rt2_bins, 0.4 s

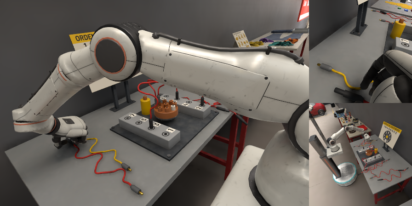R 848 112 846, 42 1 -91, 1 -100 0, 15, tips 24 41 154, 24 93 156, 9 62 105, -14 57 94, -31 55 84. Base. Camera 96 358 1328, 61 -67 -43, -76 -65 -7

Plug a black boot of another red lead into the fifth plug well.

0 129 126 109 128 126 129 248 129 138 124 129 119 124 128 128 126 128 128 126 129 128 126 128 128 128
